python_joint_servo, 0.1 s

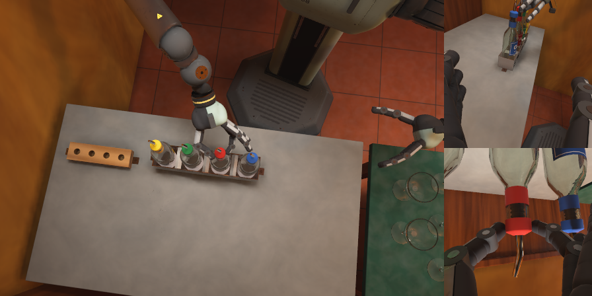R joints 101 60 -108 129 -32 -20 17, 559 -99 240, 57 52 -63, -67 74 0, 27, tips 0 -23 144, 23 86 142, 0 22 147, -23 78 145. L joints -41 39 55 132 -68 37 139, 343 287 255, 47 -85 -22, -86 -50 9, 126, tips 0 76 145, 23 -74 147, 0 -74 147, -23 -74 147. Torso joints 722. Base. Camera 718 -20 1169, -18 -8 -98, -41 91 0
right.servo_j([1.767, 1.043, -1.878, 2.245, -0.561, -0.351, 0.288])
right.gripper.move(0.027)
right.move_thumb(0.000, -0.023, 0.144)
right.move_index(0.023, 0.086, 0.142)
right.move_middle(0.000, 0.022, 0.147)
right.move_ring(-0.023, 0.078, 0.145)
left.servo_j([-0.717, 0.676, 0.962, 2.306, -1.186, 0.651, 2.430])
left.gripper.move(0.126)
left.move_thumb(0.000, 0.076, 0.145)
left.move_index(0.023, -0.074, 0.147)
left.move_middle(0.000, -0.074, 0.147)
left.move_ring(-0.023, -0.074, 0.147)
torso.move(0.722)
base.move(0.000, 0.000, 0.000)

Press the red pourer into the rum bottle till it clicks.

right.servo_j([1.777, 1.107, -1.875, 2.296, -0.577, -0.343, 0.278])
right.gripper.move(0.042)
right.move_thumb(0.000, -0.032, 0.144)
right.move_index(0.023, 0.093, 0.137)
right.move_middle(0.000, 0.030, 0.146)
right.move_ring(-0.023, 0.089, 0.139)
left.servo_j([-0.719, 0.674, 0.964, 2.308, -1.187, 0.652, 2.429])
